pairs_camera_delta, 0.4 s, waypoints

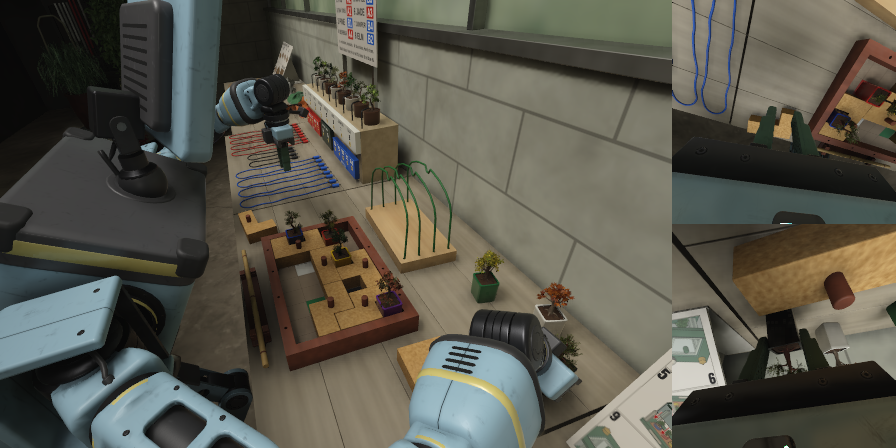R 354 241 573, 65 45 61, -38 -50 78, 43. L -147 -172 1008, 9 83 54, 42 46 -78, 23. Base. Camera 601, -8 -83 -56

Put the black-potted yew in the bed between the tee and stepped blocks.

R: position x=-65 y=-117 z=-32 rotation rx=+0.1 ry=+0.7 rz=+0.4 grip=-10 | L: position x=+0 y=+0 z=+0 rotation rx=+0.1 ry=-0.1 rz=+0.0 | base forward=+0 left=+0 turn_left=+0.0
